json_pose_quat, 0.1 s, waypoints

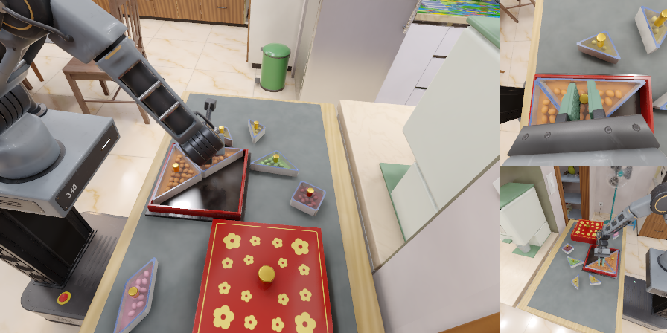R 478 135 74, -16 68 -71, 97 24 0, 16. Camera 647 -380 599, -6 66 -75, 99 14 5
{"arm": {"position": [0.478, 0.135, 0.074], "rotation": [0.296, -0.571, -0.729, -0.235], "gripper": 0.016}}

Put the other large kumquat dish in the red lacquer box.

{"arm": {"position": [0.478, 0.136, 0.075], "rotation": [0.293, -0.574, -0.729, -0.230], "gripper": 0.026}}
